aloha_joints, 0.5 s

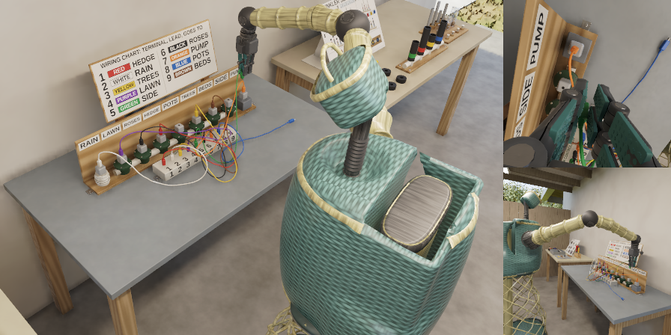R joints 128 50 26 67 -51 -72 -88, 828 -650 242, 0 4 -100, -100 9 0, 12. Torso joints 680. Base. Camera -266 944 1355, 41 -64 -65, -82 -58 5
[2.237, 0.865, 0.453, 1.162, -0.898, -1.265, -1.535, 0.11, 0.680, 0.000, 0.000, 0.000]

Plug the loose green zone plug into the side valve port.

[2.080, 0.867, 0.556, 1.018, -0.663, -1.211, -1.430, 0.00, 0.680, 0.000, 0.000, 0.000]
